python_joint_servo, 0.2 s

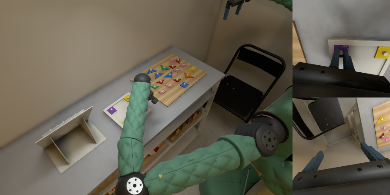R joints 120 55 -92 103 -68 108 -129, 698 -324 307, 0 0 -100, 0 100 0, 110. L joints 128 80 -123 124 97 -90 41, 581 462 35, 0 0 -100, 2 100 0, 12. Torso joints 455. Camera 5 847 912, 54 -38 -75, -58 -81 -1
right.servo_j([2.092, 0.966, -1.602, 1.792, -1.188, 1.884, -2.260])
right.gripper.move(0.110)
left.servo_j([2.229, 1.399, -2.151, 2.170, 1.691, -1.566, 0.716])
left.gripper.move(0.012)
torso.move(0.455)

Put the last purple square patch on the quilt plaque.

left.servo_j([2.229, 1.399, -2.151, 2.170, 1.692, -1.565, 0.717])
left.gripper.move(0.026)
